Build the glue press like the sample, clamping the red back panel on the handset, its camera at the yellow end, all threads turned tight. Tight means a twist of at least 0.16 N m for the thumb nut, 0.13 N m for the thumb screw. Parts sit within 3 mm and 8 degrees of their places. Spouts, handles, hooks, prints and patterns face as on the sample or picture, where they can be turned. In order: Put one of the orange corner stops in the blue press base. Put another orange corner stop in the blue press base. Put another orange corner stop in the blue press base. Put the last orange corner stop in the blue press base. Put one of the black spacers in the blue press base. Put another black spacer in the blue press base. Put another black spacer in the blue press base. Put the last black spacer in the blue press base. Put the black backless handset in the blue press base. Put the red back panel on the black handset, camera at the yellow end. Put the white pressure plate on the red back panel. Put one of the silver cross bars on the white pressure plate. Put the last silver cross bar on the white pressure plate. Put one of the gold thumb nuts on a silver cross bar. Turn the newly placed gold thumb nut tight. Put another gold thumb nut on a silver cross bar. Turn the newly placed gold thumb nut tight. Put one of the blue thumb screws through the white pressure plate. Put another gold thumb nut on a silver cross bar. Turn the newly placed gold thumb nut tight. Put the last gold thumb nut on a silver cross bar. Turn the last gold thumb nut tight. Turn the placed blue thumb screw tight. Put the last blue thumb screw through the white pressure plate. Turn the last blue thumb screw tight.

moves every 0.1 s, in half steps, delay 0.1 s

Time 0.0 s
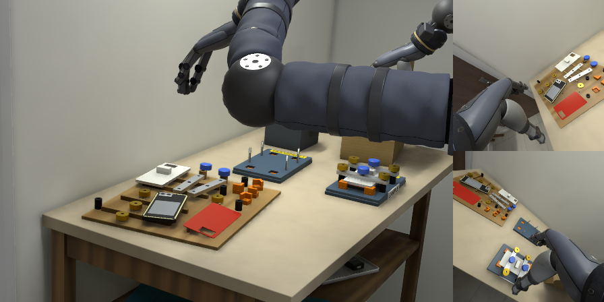C517 R594591654500600500412500548096t515488623i521606624m504606625r487607622l472604602e676496619 L502575581500600500588500452096t515512623i521394624m504394625r487393622l472396602e515555493

hold
B505500504
B517500515
B533501529
R487504501 L487508501 B545502541
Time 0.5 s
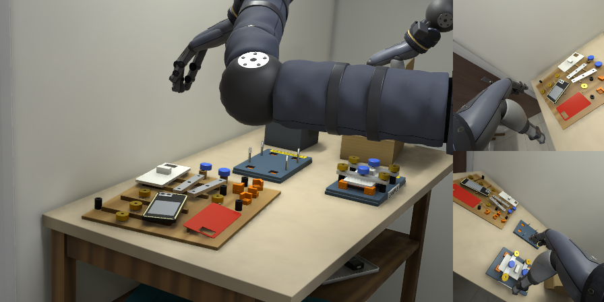C517 R583590655499600500410499544096t515488623i521606624m504606625r487607622l472604602e665496624 L495574578499600500590501456096t515512623i521394624m504394625r487393622l472396602e510555492

R483504502 B552502546
B551502544
B544502538
B531501527
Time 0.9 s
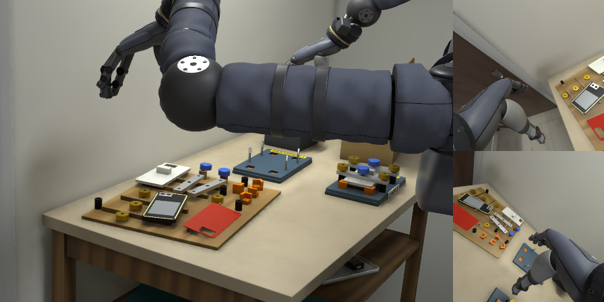C517 R541591656501600500405501532096t515488623i521606624m504606625r487607622l472604602e629496636 L464576568501600500595499468096t515512623i521394624m504394625r487393622l472396602e493555484

R511496498 L511492498 B515500511
R512498500 L510494501
hold
hold
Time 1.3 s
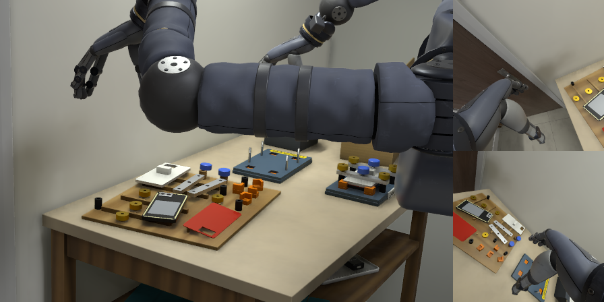C517 R537591655500600500405500530096t515488623i521606624m504606625r487607622l472604602e623496637 L461575567500600500595500470096t515512623i521394624m504394625r487393622l472396602e490555483

hold
hold
hold
R503498501
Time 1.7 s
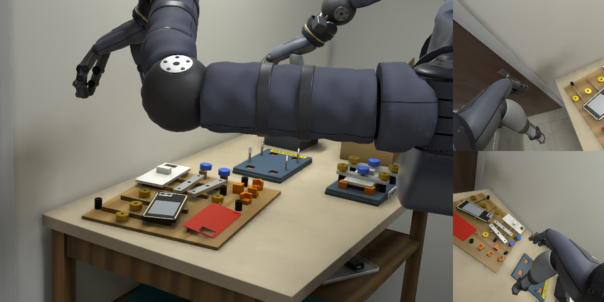C517 R536591655500600500405500530096t515488623i521606624m504606625r487607622l472604602e623496637 L460576566500600500595500470096t515512623i521394624m504394625r487393622l472396602e490555483

hold
hold
hold
R499492498e500492500 L499494498e500492500
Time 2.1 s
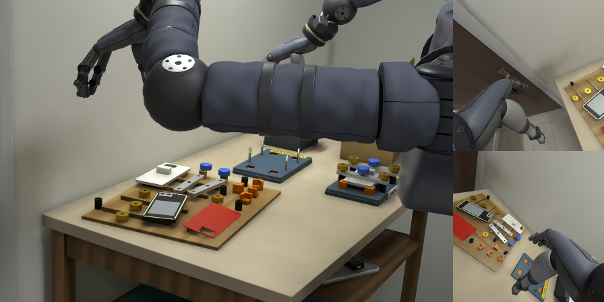C517 R536591655500600500405500530096t515488623i521606624m504606625r487607622l472604602e624496637 L461575566500600500595500470096t515512623i521394624m504394625r487393622l472396602e490555483

R500478500e500478500 L500478500e500478500
R502460499e503466501 L502460499e501462502
R502450499e507460500 L502450499e501454502
R500450500e507460500 L500448500e501454502
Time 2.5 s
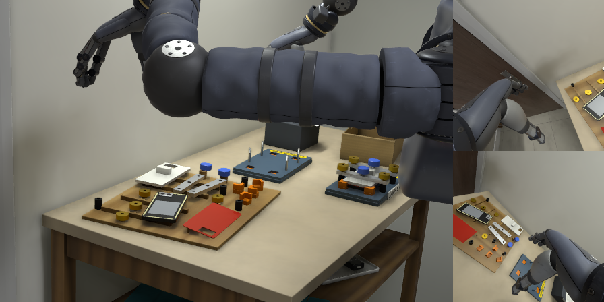C517 R536583655500600500405500530096t515488623i521606624m504606625r487607622l472604602e625490637 L461568566500600500595500470096t515512623i521394624m504394625r487393622l472396602e490548483

R500456500e503462501 L500456500e501458502
R500460500e500460500 L500462500e500460500
R500470500e491456501 L500470500e501464497
R500486500e488468500 L500484500e501480497
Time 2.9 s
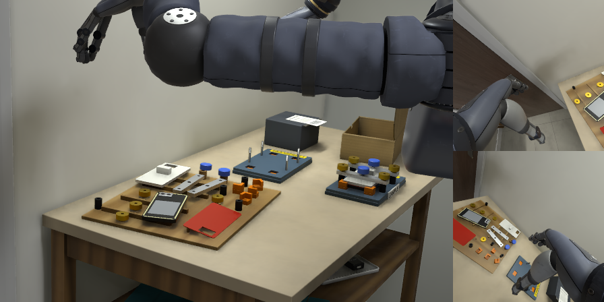C517 R536574656500600500405500530096t515488623i521606624m504606625r487607622l472604602e624481637 L461559566500600500595500470096t515512623i521394624m504394625r487393622l472396602e490539483

hold
hold
R500498500
hold
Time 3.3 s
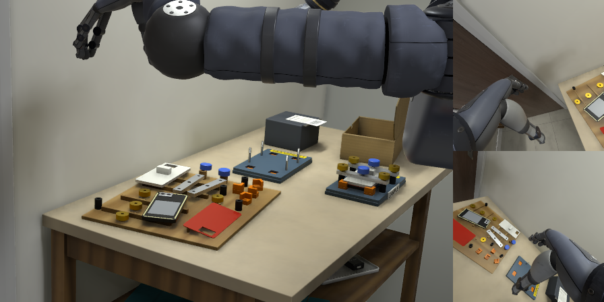C517 R536574656500600500405500530096t515488623i521606624m504606625r487607622l472604602e623480637 L460559567500600500595500470096t515512623i521394624m504394625r487393622l472396602e490538483

L502498499
Ri499500500m500495500r500499500
Ri497500500m500471496r500482501l500495503
Ri495500500m501447477r501452490l503467506
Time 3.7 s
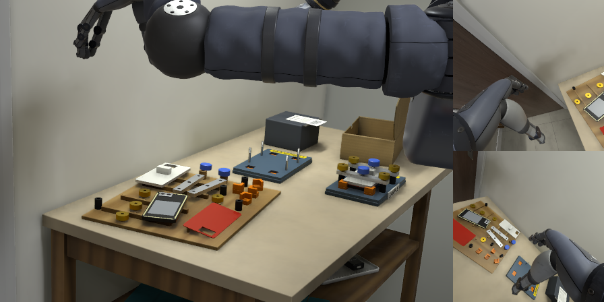C517 R536574655500600500405500530096t515488623i520606624m504596625r487602622l472603603e624480637 L461558566500600500595500470096t515512623i521394624m504394625r487393622l472396602e490538483

Rm502448460r502438461l507440489
Ri497500500m502469456r502457449l507443460
Rm501490472r501483462l502471455
Rm500499489r501498481l500496471
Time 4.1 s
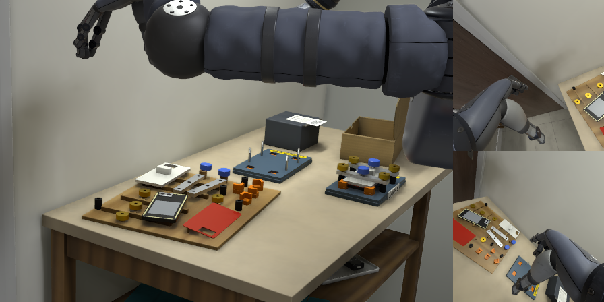C517 R536574655500600500405500530072t515488623i515605624m506544578r490540574l478537571e624480637 L461558566500600500595500470096t515512623i521394624m504394625r487393622l472396602e490538483

Rm500500497l500502489
Rr500500495l501500496
R499500498
R499504496500498500500
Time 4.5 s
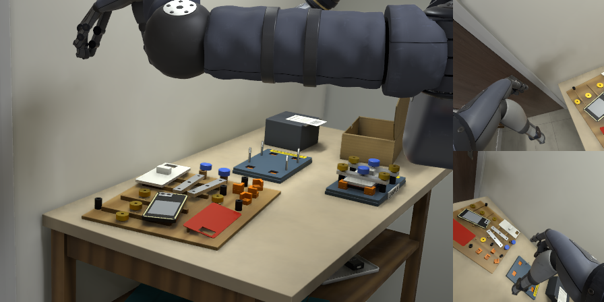C517 R536574655500600500405500530072t515488623i515605624m506544575r490540566l479539560e623479637 L461559566500600500595500470096t515512623i521394624m504394625r487393622l472396602e490538483

R500510493499496498500e503514512
R499518491498494497500e506524520
R497522488498492497500e506530524
R498528482498490497500e507538529
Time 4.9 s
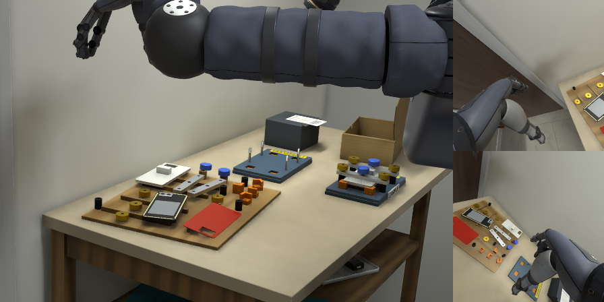C517 R536578653502600499403502526072t515488623i515605624m506544575r490540566l479539560e624484641 L461559566500600500595500470096t515512623i521394624m504394625r487393622l472396602e490538483

R496530479498488497500e506546532
R495534477498486497500e506554534
R494536476498486497500e507562536
R491538472498486497500e508570538
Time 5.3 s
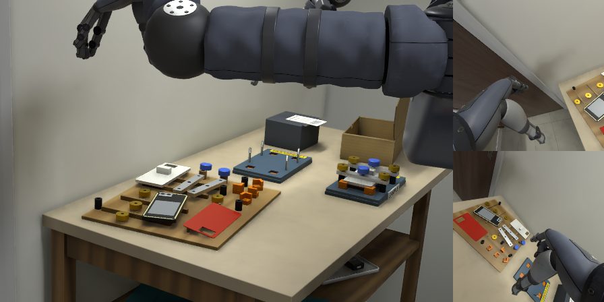C517 R535585648505600497401505516072t515488623i515605624m506544575r490540566l479539560e626495648 L461558566500600500595500470096t515512623i521394624m504394625r487393622l472396602e490538483

R489538472499484498500e505580537
R487540473502484499500e506588534
R482538473503486501500e504594531
R480536473502488503500e505600526
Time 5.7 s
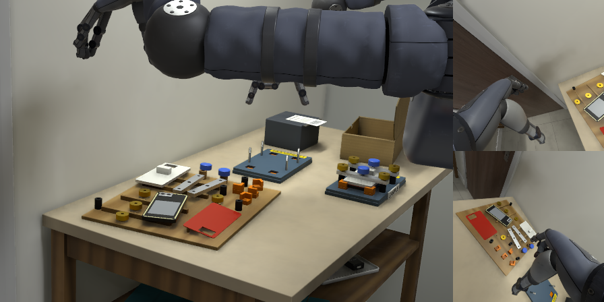C517 R532594642506600499400506505072t515488623i515605624m506544575r490540566l479539560e627514656 L461559566500600500595500470096t515512623i521394624m504394625r487393622l472396602e490538483

R478534474503490505500e500606519
R475532476506492506500
R474528479507494507500
R474524481505498508500
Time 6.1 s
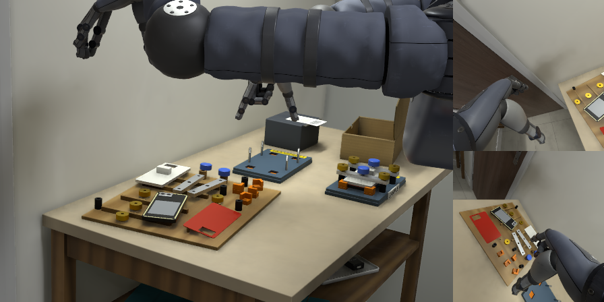C517 R527601637502600502400502499072t515488623i515605624m506544575r490540566l479539560e626539658 L461558566500600500595500470096t515512623i521394624m504394625r487393622l472396602e490538483

R470520484505502508500e491618487
R471520485505506508500e487622477
R475518488505510508500e486614468
R478516493505514508500e486608461
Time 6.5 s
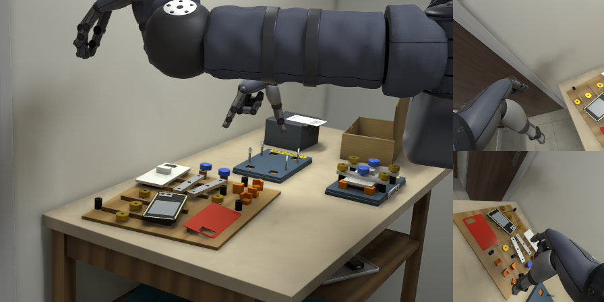C517 R520605635496600506400495503072t515488623i515605624m506544575r490540566l479539560e624564654 L461558567500600500595500470096t515512623i521394624m504394625r487393622l472396602e490538483

R482516495504516507500e484604453
R485516495501518504500e481598448
R489514498501520504500e479590442
R494516499499522503500e479582439
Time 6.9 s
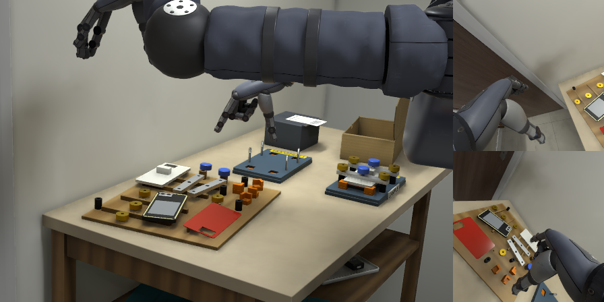C517 R517608634492599508402491516072t515488623i515605624m506544575r490540566l479539560e620585643 L461559566500600500595500470096t515512623i521394624m504394625r487393622l472396602e490538483

R498516497497524499500e478574438
R501516497496524498500e478564438
R505516497496522498500e479556439
R508518495495520496500e482550443
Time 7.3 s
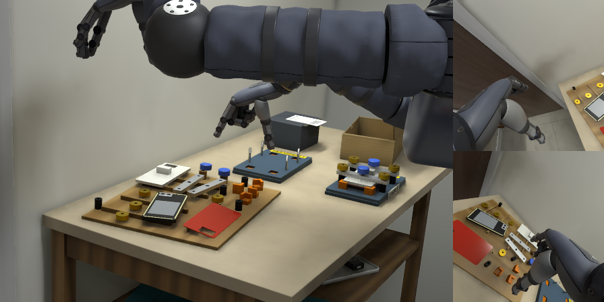C517 R517612634494600506406493533072t515488623i515605624m506544575r490540566l479539560e615600629 L461559566500600500595500470096t515512623i521394624m504394625r487393622l472396602e490538483

R508516495495520496500e481542445
R508514495495518496500e483534449
R510514493495514496500e486526457
R510512493495512496500e489520464
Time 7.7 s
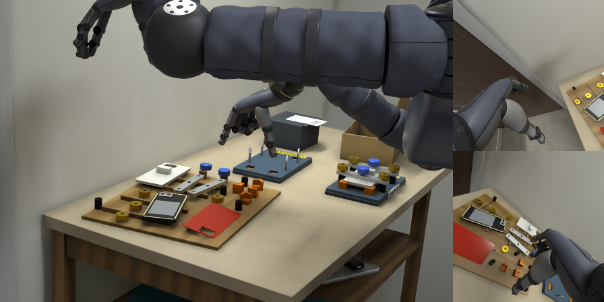C517 R519616632498600502411497546072t515488623i515605624m506544575r490540566l479539560e612607618 L461558566500600500595500470096t515512623i521394624m504394625r487393622l472396602e490538483

R507508496496510498500e490516471
R505506497498508497500e491510479
R503504498
R502502499499502498500
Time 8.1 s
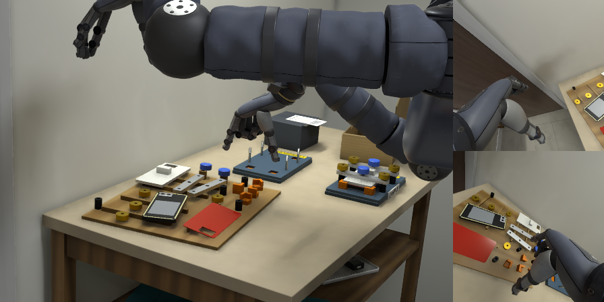C517 R521617631500600500414500551072t515488623i515605624m506544575r490540566l479539560e610610613 L461558566500600500595500470096t515512623i521394624m504394625r487393622l472396602e490538483

hold
hold
R500520500t500502500i500495501
R500540500t500510501i500486501
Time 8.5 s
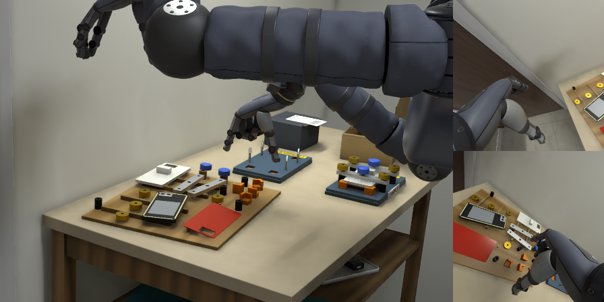C517 R521619631500600500414500551071t515488623i515604624m506544575r490540566l479539560e611610613 L461559566500600500595500470096t515512623i521394624m504394625r487393622l472396602e490538483

R501550497t500513501i500484501
R502550499501500502500t500515501i500487500
R500542500t500513500i500487500
R499530498t500513500i500487500
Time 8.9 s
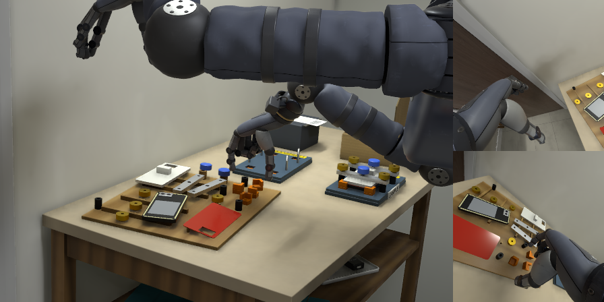C517 R521629631500600500414500551044t515505624i515585625m506544575r490540566l479539560e616611609 L461558566500600500595500470096t515512623i521394624m504394625r487393622l472396602e490538483

R500520500t500513500i500488500
R500512500t500512500i500490500
Rt500510500i500495500
Rt500499500i500499500
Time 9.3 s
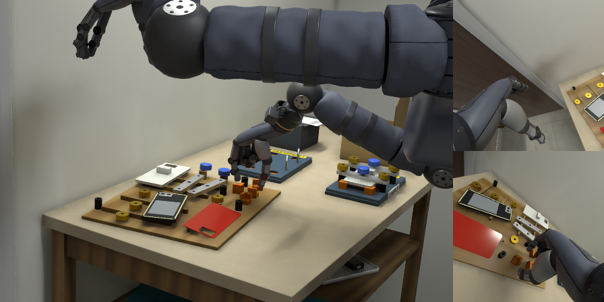C517 R521632631500600500414500551023t515520624i515572625m506544575r490540566l479539560e617611608 L461558566500600500595500470096t515512623i521394624m504394625r487393622l472396602e490538483

Rt501508499i501488498m500500498r500501499l500500499
Rt500502500i500498500m500500499r500501500
Rt501512498i501490498
Rt499500500i499505501m500500501r500500501
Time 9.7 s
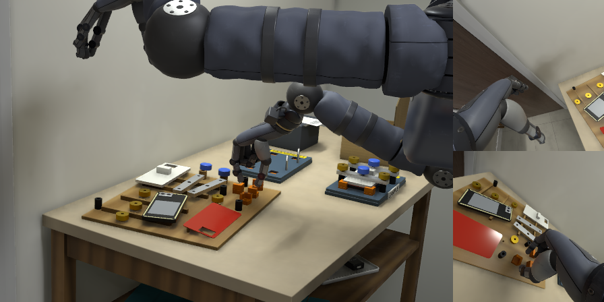C517 R521632631500600500414500551015t516525624i516566625m506544574r490541566l478539559e617611608 L461558566500600500595500470096t515512623i521394624m504394625r487393622l472396602e490538483

Ri499504501l501500500
Rt499496501
R500502500
R500508500
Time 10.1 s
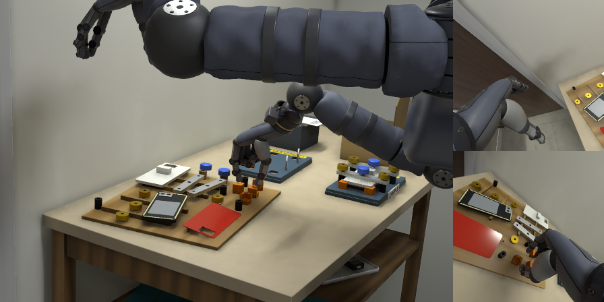C517 R521632631500600500414500551018t515524624i515569626m506544574r490540566l479539559e617611608 L461558566500600500595500470096t515512623i521394624m504394625r487393622l472396602e490538483

R502516499
R502520499
R500522500500498500500
R500520500
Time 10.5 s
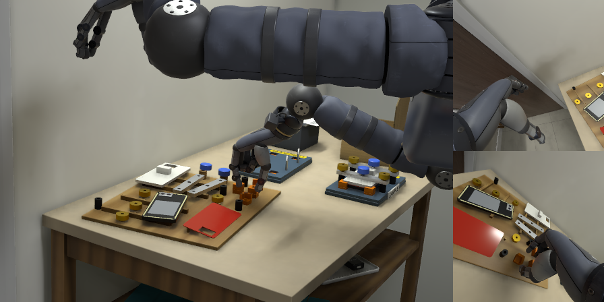C517 R521636631500600500414500551018t515524624i515569626m506544574r490540566l479539559e618612607 L461558566500600500595500470096t515512623i521394624m504394625r487393622l472396602e490538483

R500520500
R500514500
R500508500
R500504500
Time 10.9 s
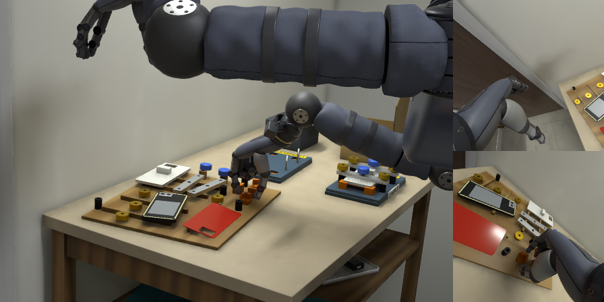C517 R521639631500600500414500551018t515524624i515569626m506544574r490540566l479539559e619612607 L461558566500600500595500470096t515512623i521394624m504394625r487393622l472396602e490538483

hold
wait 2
Rt500506500i500494500
hold
Rt500505500i500494500
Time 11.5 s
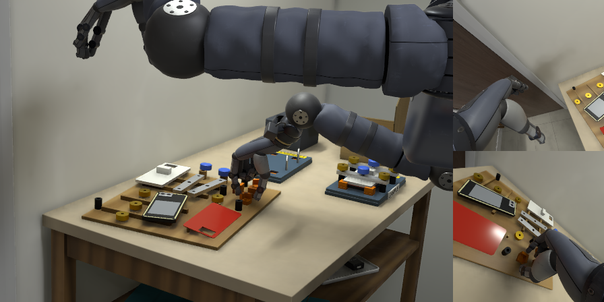C517 R521640631500600500414500551014t515526624i515567626m506544574r490540566l479539559e619612606 L461558566500600500595500470096t515512623i521394624m504394625r487393622l472396602e490538483

Rt500504500i500494500
Rt500504500i501494500
Rt500500499i500498500
Rt500504499i501494498m500500499r500500499
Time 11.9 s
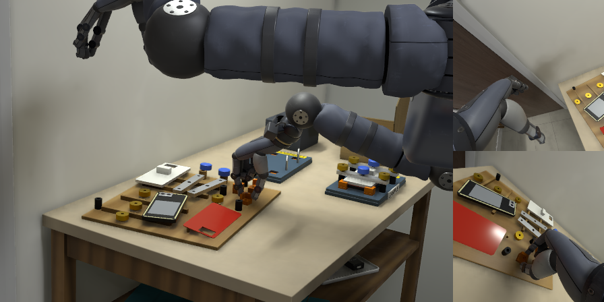C517 R521640631500600500414500551008t515530625i515562626m506544574r490540566l479539559e619612606 L461558566500600500595500470096t515512623i521394624m504394625r487393622l472396602e490538483

Rt501509497i501490496m500500497r500500497l500501498
Rt501512497i502488496l501500497
Rt501513497i501490497m500500497r500500497l501500497
Ri502490497m500500497r500500497l501500498
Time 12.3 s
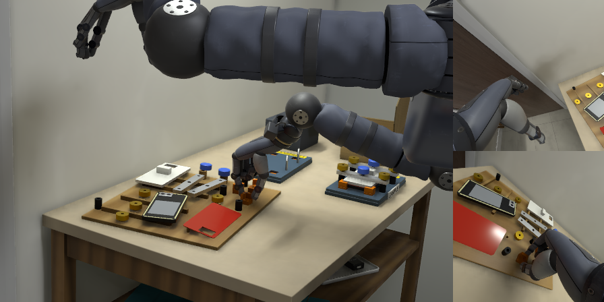C517 R521640631500600500414500551007t515530624i516560625m506544572r490540563l479539557e619612606 L461558566500600500595500470096t515512623i521394624m504394625r487393622l472396602e490538483

Rm500500497r500500497l500500498
Ri502489496m500500497r500500497l500500498
hold
Rm500500497r500501497l500501498
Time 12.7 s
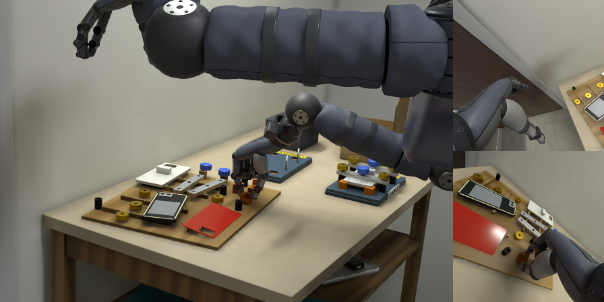C517 R521640631500600500414500551007t515531624i516561625m506544568r490540560l479539554e619612606 L461558566500600500595500470096t515512623i521394624m504394625r487393622l472396602e490538483

R502484503
R502458511497500499500
R507444533m500500497r500501498l500501498
R513446563496498498500
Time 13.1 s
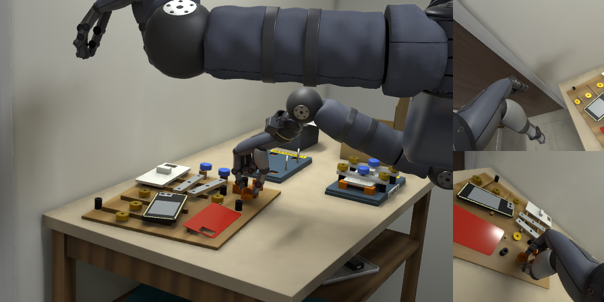C517 R521634633500600499414500551007t515531624i516561625m506544566r490541558l479540553e617610610 L461558566500600500595500470096t515512623i521394624m504394625r487393622l472396602e490538483

R518460586493498497500
R521476598493498500500t502511497m500501499r499501499l500501499
R523488602494498499500
R523494604494498499500
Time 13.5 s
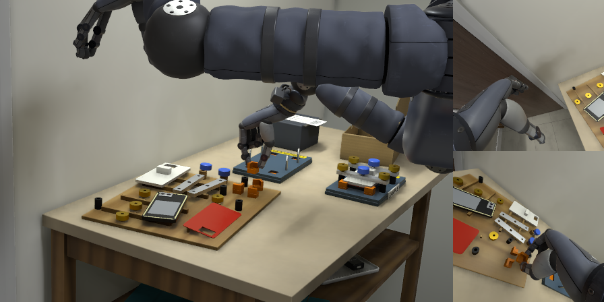C517 R525627652501600495413503549007t515531624i516561625m506545563r490542556l478542551e618604622 L461559567500600500595500470096t515512623i521394624m504394625r487393622l472396602e490538483

R522498603494500499500
R522500603494500499500
R522500603494498499500e485472539
R523500604496498498500
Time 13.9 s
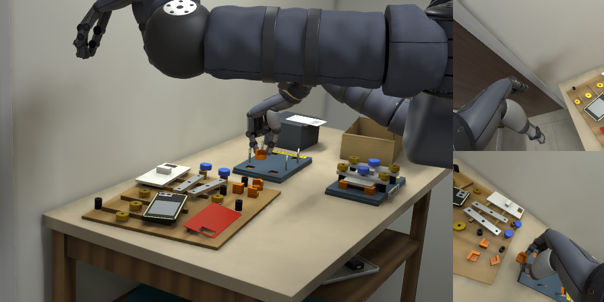C517 R530626674502599490413507548007t516530624i516560625m506545563r489542556l478542550e616598631 L461558566500600500595500470096t515512623i521394624m504394625r487393622l472396602e490538483

R522500603496498498500
R523498602494498499500
R523502602494500499500
R522506603496500498500
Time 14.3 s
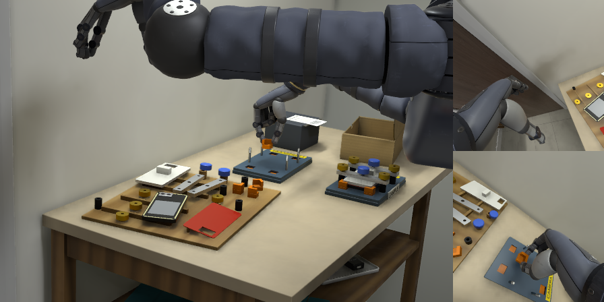C517 R535626697504599486412510546007t516530624i516560625m506545563r489542556l478542550e610589641 L461558566500600500595500470096t515512623i521394624m504394625r487393622l472396602e490538483

R519512595496498498500
R519520583
R515526567497500499500
R509532539499500498500
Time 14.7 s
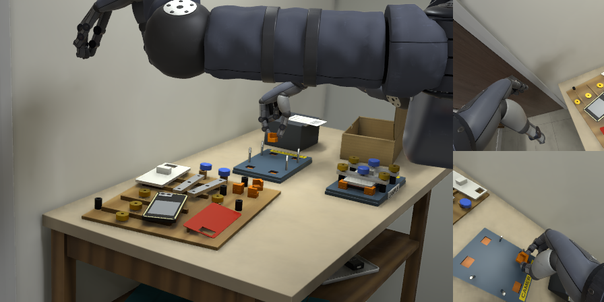C517 R539629716505598482411512545007t516531624i516560625m506545563r489542556l478542550e597577649 L461559567500600500595500470096t515512623i521394624m504394625r487393622l472396602e490538483

R505534516
R503528505
R501516502
R500508500
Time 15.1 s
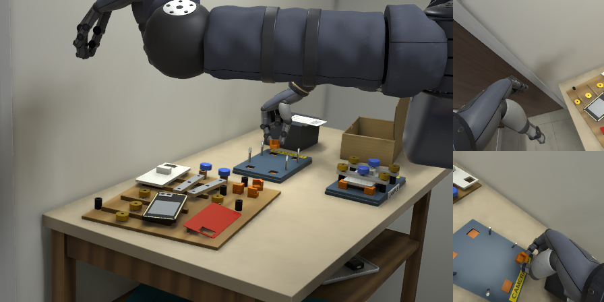C517 R540635720505598482412513545007t516530624i516560625m506545563r489542556l478542550e593574650 L461558566500600500595500470096t515512623i521394624m504394625r487393622l472396602e490538483

hold
hold
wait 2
R500500500
R498504501499502498500
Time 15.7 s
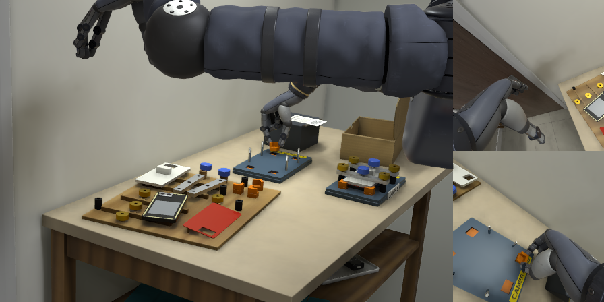C517 R540636720505598482412513545007t516530624i516560625m506545563r489542556l478542550e593574650 L461558566500600500595500470096t515512623i521394624m504394625r487393622l472396602e490538483

R497506502498502497500
R498508501
R498508501
R499504503
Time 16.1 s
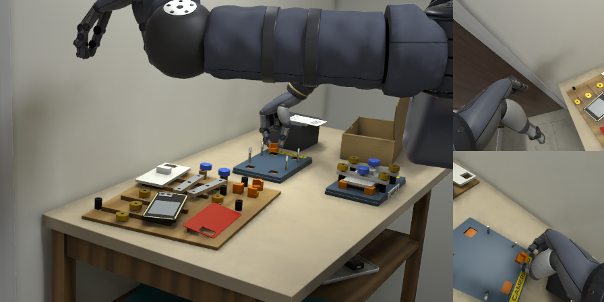C517 R540638721507598481412515545007t516530624i516560625m506545563r489542556l478542550e590572651 L460559566500600500595500470096t515512623i521394624m504394625r487393622l472396602e490538483

R501502504
R501500502506502501500
R501502497512502504500
R502504492516500506500
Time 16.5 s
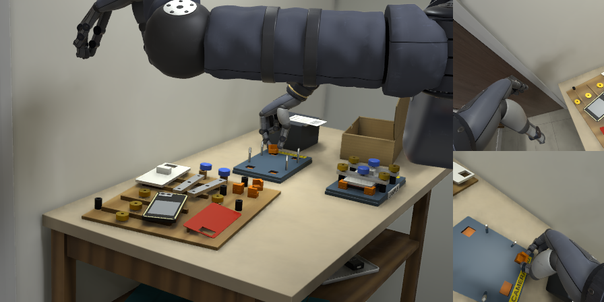C517 R540638721506598484412513546007t516530624i516560625m506545563r489542556l478542550e593576649 L460559566500600500595500470096t515512623i521394624m504394625r487393622l472396602e490538483

R502504492519500507500
R502506492519500507500t501512496i501490497r500501500
R502506492516500506500
hold
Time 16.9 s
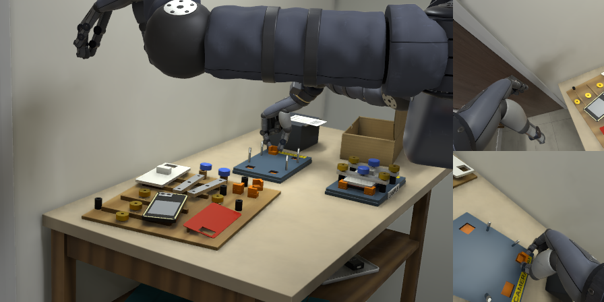C517 R540639720501600497412503547007t516531624i516561625m506545563r490543556l478542550e603585644 L461558566500600500595500470096t515512623i521394624m504394625r487393622l472396602e490538483

R502500499503500501500
hold
hold
R500500500t501508498i501492498
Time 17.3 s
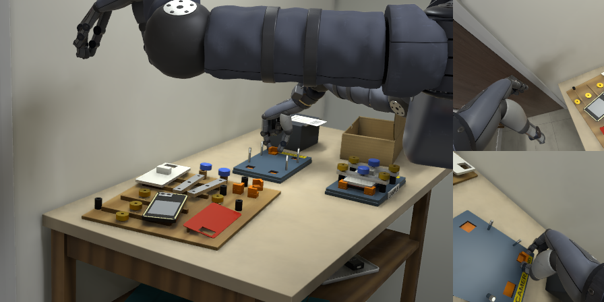C517 R540640720500600500412501547007t515531624i515561625m507545563r490543556l478542550e604585644 L461559566500600500595500470096t515512623i521394624m504394625r487393622l472396602e490538483

Rt500502500i500498500
Rt500499500i500501500
Rt500498500i500502500
Rt500497500i500503500
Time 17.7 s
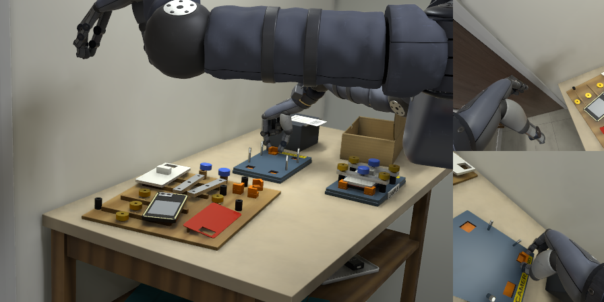C517 R540640720500600500412501547010t515529624i515563626m507545563r490543556l478542550e604585644 L461558566500600500595500470096t515512623i521394624m504394625r487393622l472396602e490538483

Rt500496500i500505500m500500501
Rt500495500i500506500m500501503r500499502l500499501
Rt500497500m500499506r500498506l501498505
Rm500498508r500499504l501497505
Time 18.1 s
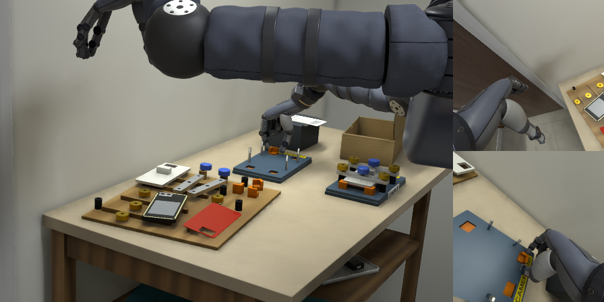C517 R540640720500600500412501547018t515524624i515569626m507545566r490542558l478541552e604585644 L461558566500600500595500470096t515512623i521394624m504394625r487393622l472396602e490538483

Rm500497505r500499506l501499506
R499494498500498500500m500499504r500499505
R498470494500494500500r500498503
R498446482500488500500m500500502r500500502l500500502
